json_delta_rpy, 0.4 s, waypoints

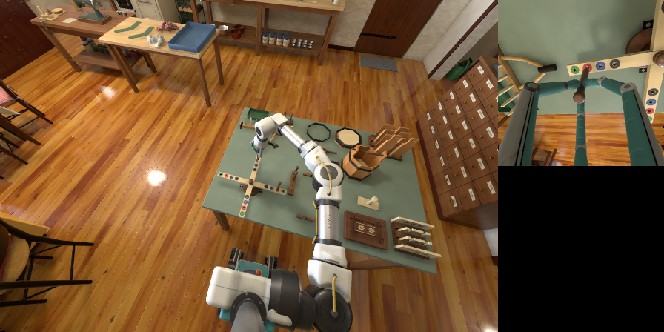R 709 86 987, 20 9 -98, -69 72 -8, 8, tips 0 -8 198, 8 5 198, -12 7 199. Base. Camera 59 11 1909, 50 11 -86, 20 -98 0

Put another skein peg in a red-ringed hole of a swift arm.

{"arm": {"position": {"x": 0.9, "y": 1.7, "z": -6.2}, "rotation": {"roll": 0.2, "pitch": -0.3, "yaw": 0.2}, "grip": 0.03, "thumb": {"thumb_x": 0.0, "thumb_y": 13.1, "thumb_z": -5.0}, "index": {"index_x": -19.7, "index_y": -8.1, "index_z": -8.8}, "middle": {"middle_x": 20.7, "middle_y": -12.0, "middle_z": -9.4}}}
